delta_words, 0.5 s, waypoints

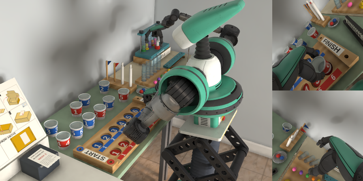R 124 689 1850, -5 100 3, -87 -6 50, 82, tips 15 -1 124, 24 95 125, 6 95 126, -10 41 66, -22 39 60. L 107 911 1477, -2 100 -2, 71 0 -70, 47, tips 15 -16 124, 23 -78 125, 6 -78 126, -10 -43 56, -22 -42 51. Base. Camera 998, 1 49 87, 100 -2 0

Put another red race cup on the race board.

R right 0 open 1t500500500i500500501m500500500r500500500l500500500 L left 1 down 12 near 1 tipaway 0 close 15t501490499i500504500m500506499r500500500l501501501 B500500500
